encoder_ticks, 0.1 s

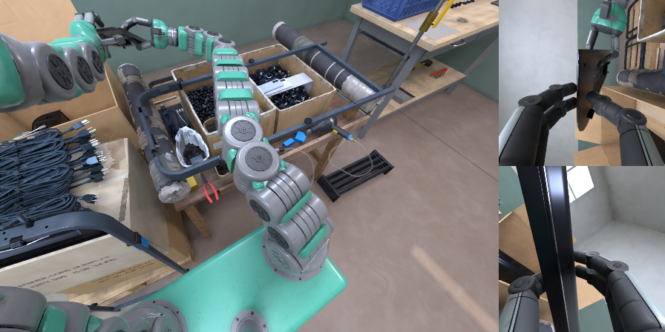R joints -12 26 17 5 97 30 -70, 924 -81 1145, 38 89 23, 37 -38 84, 0, tips 0 -18 141, 12 -5 143, -12 -5 143. L joints -17 4 -2 29 4 -10 0, 753 -7 1215, 95 -27 -15, -14 6 -99, 11, tips 0 15 146, 12 -15 146, -12 -12 147. Camera 10 -37 1478, 46 -29 -84, -53 -85 0
1909,2348,2247,2102,3155,2390,1248,0,0,-18,141,12,-5,143,-12,-5,143,1850,2089,2023,2382,2090,1937,2053,11,0,15,146,12,-15,146,-12,-12,147

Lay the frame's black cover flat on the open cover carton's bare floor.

1909,2348,2246,2102,3156,2390,1248,0,0,5,131,12,-31,121,-12,-31,121,1850,2089,2023,2382,2091,1937,2053,2,0,10,146,12,-10,146,-12,-6,147
